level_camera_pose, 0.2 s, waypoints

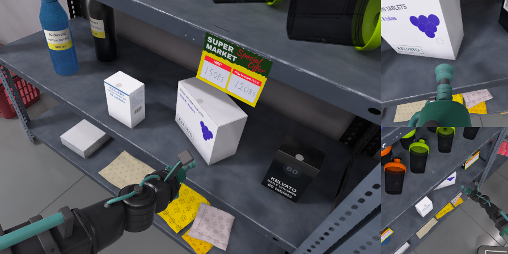R 55 532 399, 55 31 78, 81 3 -58, 40. Camera 612, 7 72 69, 100 -10 0
R514633350555531578581503442040

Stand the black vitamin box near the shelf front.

R526633342553526580583505444040
